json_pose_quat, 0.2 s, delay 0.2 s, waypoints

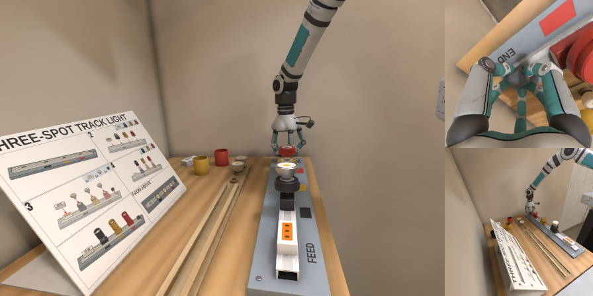R 515 -397 51, 0 0 -100, 97 22 0, 33, tips 0 -27 145, 22 -5 146, 7 22 145, -7 22 145, -24 -6 146. Base. Camera 314 497 318, 45 -86 -25, -89 -45 -8
{"arm": {"position": [0.515, -0.397, 0.051], "rotation": [0.000, -0.624, -0.782, 0.002], "gripper": 0.033, "thumb": [0.000, -0.027, 0.145], "index": [0.022, -0.005, 0.146], "middle": [0.007, 0.022, 0.145], "ring": [-0.007, 0.022, 0.145], "little": [-0.024, -0.006, 0.146]}, "base": [0.000, 0.000, 0.000]}

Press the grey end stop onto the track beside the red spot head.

{"arm": {"position": [0.516, -0.396, 0.072], "rotation": [-0.001, -0.627, -0.779, 0.002], "gripper": 0.049, "thumb": [0.000, -0.038, 0.146], "index": [0.034, -0.011, 0.146], "middle": [0.018, 0.030, 0.145], "ring": [-0.017, 0.030, 0.146], "little": [-0.034, -0.011, 0.146]}}
